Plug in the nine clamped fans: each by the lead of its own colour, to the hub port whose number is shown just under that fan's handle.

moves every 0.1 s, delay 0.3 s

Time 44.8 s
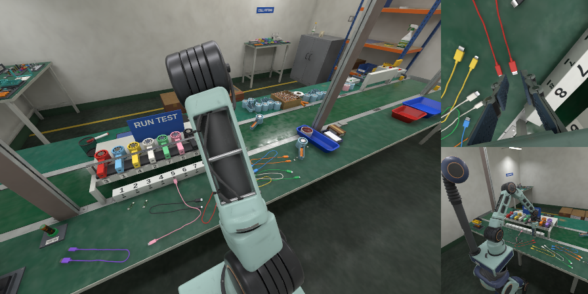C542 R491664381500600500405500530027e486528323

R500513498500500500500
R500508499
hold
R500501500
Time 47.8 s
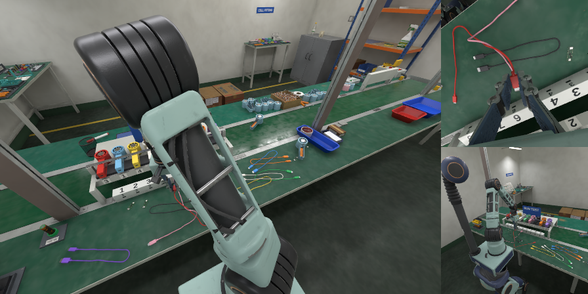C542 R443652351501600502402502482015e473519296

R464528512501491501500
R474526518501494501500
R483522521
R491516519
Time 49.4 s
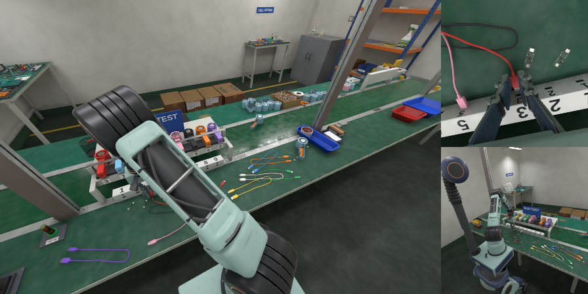C542 R413672358500600503409501459015e453541308

R499499502500500501500
R498498505500499501500
R498499506
R498500505
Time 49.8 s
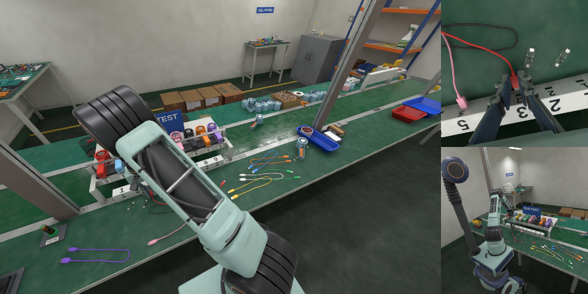C542 R413672358500600503409501459015e453541308

R498500505
R498500505
R497500506
R496500507
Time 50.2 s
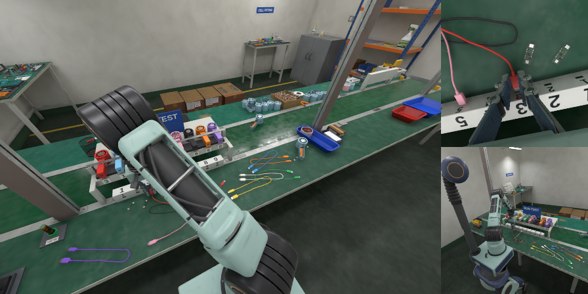C542 R412672361499600503409501458015e453541309

R496500508
R495500510
R495500511
R495500511
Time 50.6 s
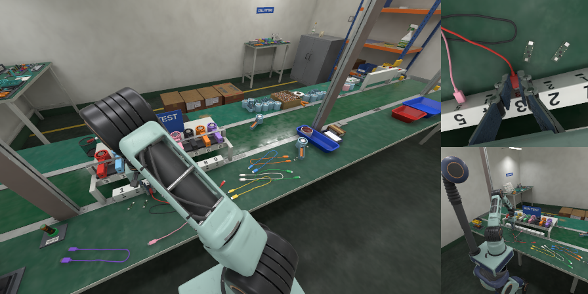C542 R412672362500600502409501458015e453543311

R494500512
R493500514
R499501501500500500500
hold
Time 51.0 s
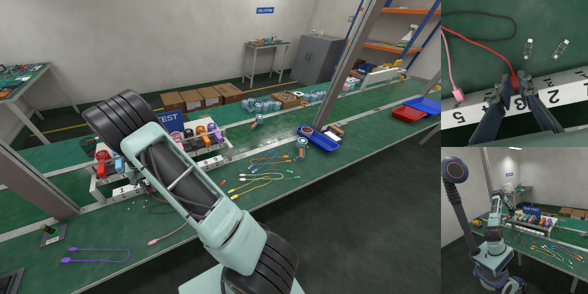C542 R411672363501600501409501458015e452544312

hold
hold
hold
hold
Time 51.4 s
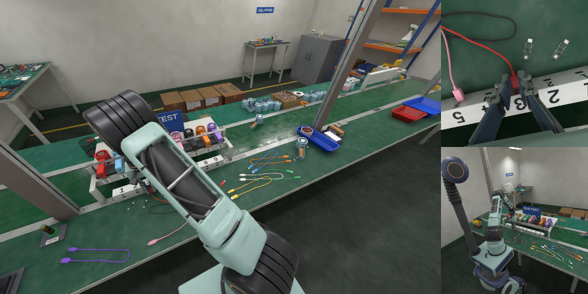C542 R411672363501600500409501458015e452544311

R500500500500500500500
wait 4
R500500500500500500512
hold
hold
hold
R500499500
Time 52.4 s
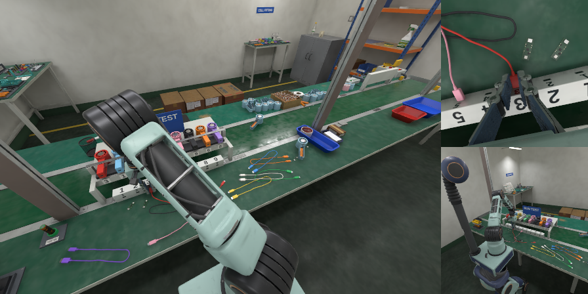C542 R411672363501600500409501458015e452544311

R500497499
R505494498500498500500
R513490497500494500500
R525489496500489500500
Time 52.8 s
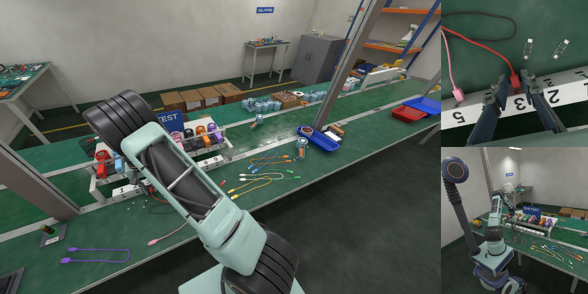C542 R411672363501600500409501458027e453544311

R538490495500483500500
R549492495500477500500
R559494496500473500500
R562496496500471500500
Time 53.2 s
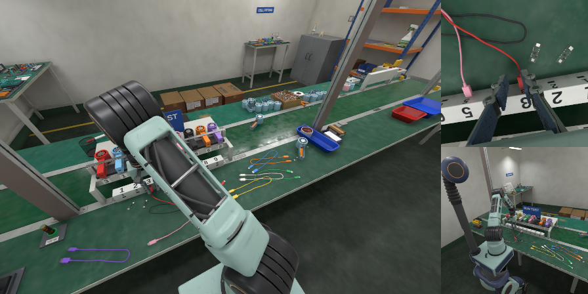C542 R417668362501600500413501450027e457539311

R562497496499470500500
R564497496499469499500
R563497496500470499500
R563497496500470499500
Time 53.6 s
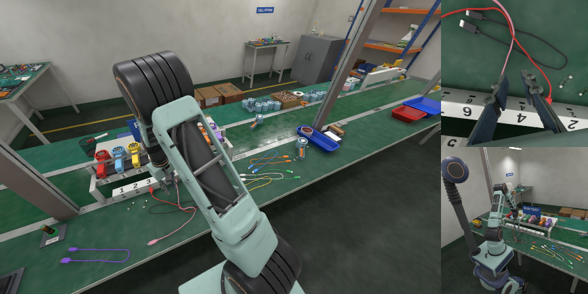C542 R441665359500600501438501422027e472528312

R562497496500470499500
R562497497499470499500
R563497497499470500500
R560497497500472500500
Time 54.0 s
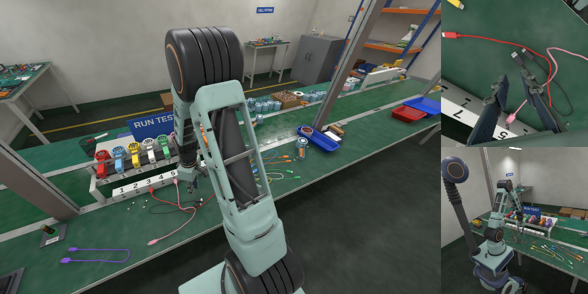C542 R468664357500600501479501402027e491520314

R553498496500475499500
R543498497500479499500
R529499498500486499500
R516499500500492499500
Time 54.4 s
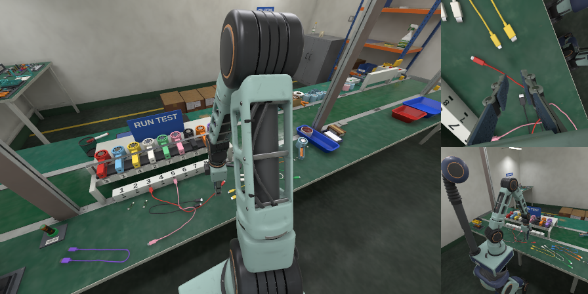C542 R495663355499600501523501403027e509517313

hold
R502500500
hold
R500500500
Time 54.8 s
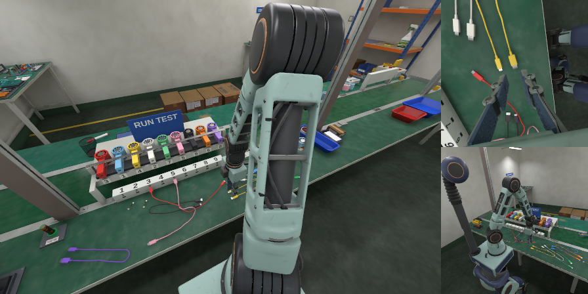C542 R509662355500600501544501410027e518516312

R501502501
R503505502
R506511503
R510518504
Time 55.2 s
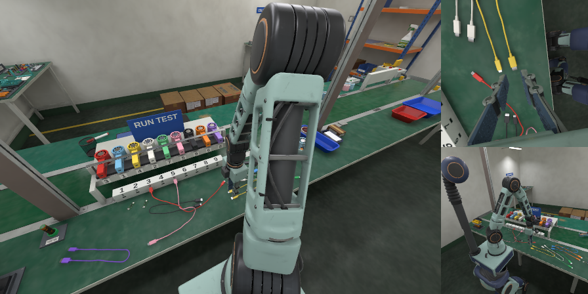C542 R509662355500600500545500411027e518516312

R512522505500499500500
R510522505
R507519503500500500500
R504514501
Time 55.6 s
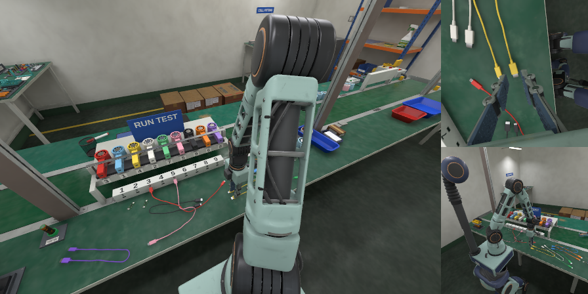C542 R512668356500600500545500411027e519518316

R502509501
R500505501
R500503500
hold
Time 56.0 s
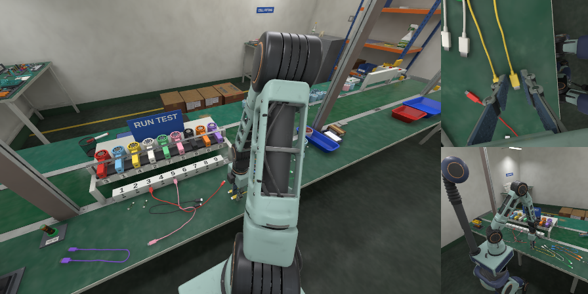C542 R515675357500600500546500411027e521524324

hold
R499500500500500500480
hold
R500500500
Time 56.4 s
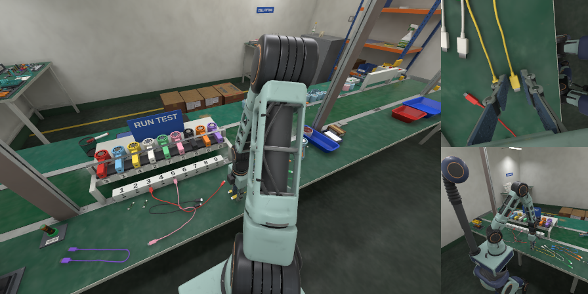C542 R515677357500600500546500411027e521525325

hold
hold
hold
hold
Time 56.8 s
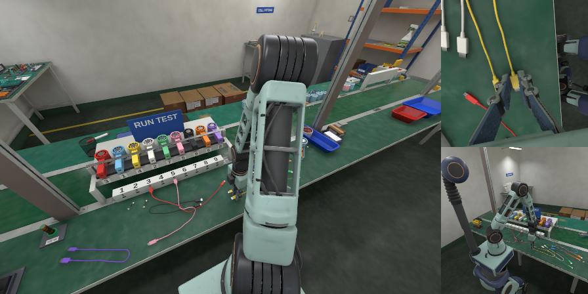C542 R515677357500600500546500411015e520525325

hold
R499497500
R499492500
R499482501500501500500
R498472503500502500500e497484478
R497459505500504500500
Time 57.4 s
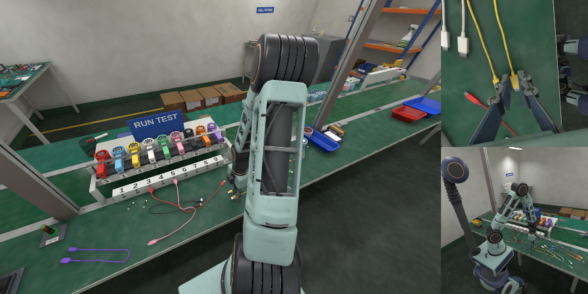C542 R515676357500600500546500411015e520525325

R497450506499506500500
R499445507499508500500
R499442508499508500500
R499440509500508500500
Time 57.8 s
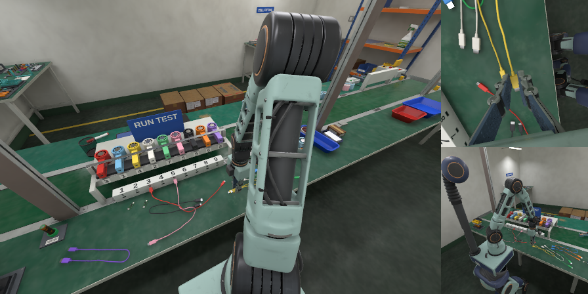C542 R514661359500600501541500409015e520518315

R499439509500508500500
R499439509499509500500
R499439509499509500500
R499440510499508500500
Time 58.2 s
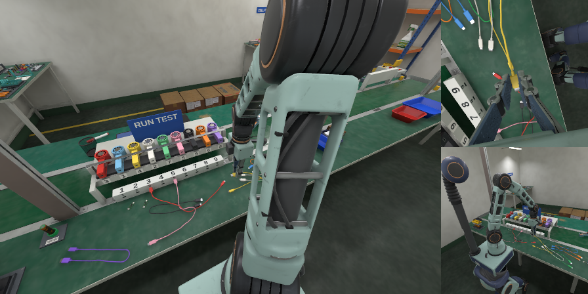C542 R514636362500600501530501405015e517509297

R499439509499508500500
R500440509499509500500
R500438510500509500500
R500439510500509500500
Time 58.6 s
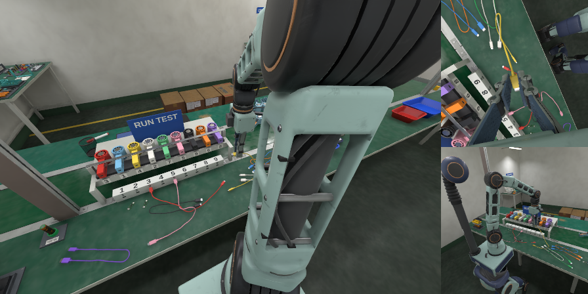C542 R513609366500600500518500402015e515506286

R499440509500508500500
R499440509499508500500
R500439510499509500500
R500441510500509500500
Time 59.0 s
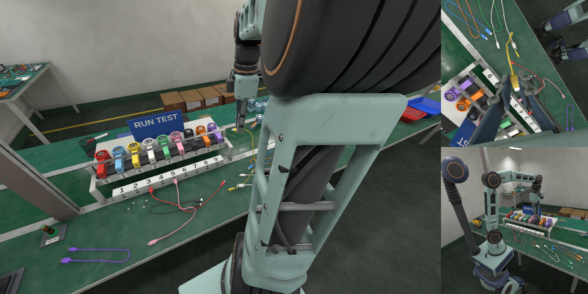C542 R513583370500600500505500400015e514506282

R500442509500508500500
R500446508500508500500
R500455508499507500500
R500468506499505500500
